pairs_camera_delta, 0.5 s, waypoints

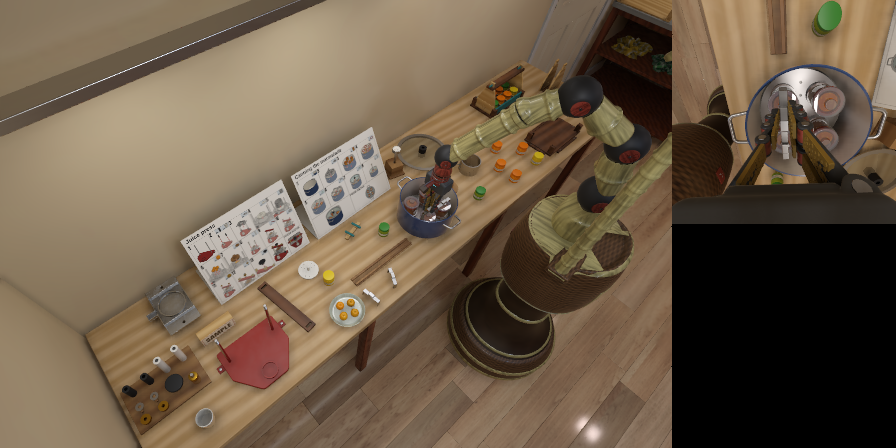R 371 -68 1624, -1 57 82, -64 -64 44, 13. Base. Camera 1435, 0 -57 -82

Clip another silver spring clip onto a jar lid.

position x=+1 y=+5 z=+9 grip=-13 | base forward=+0 left=+0 turn_left=+0.0
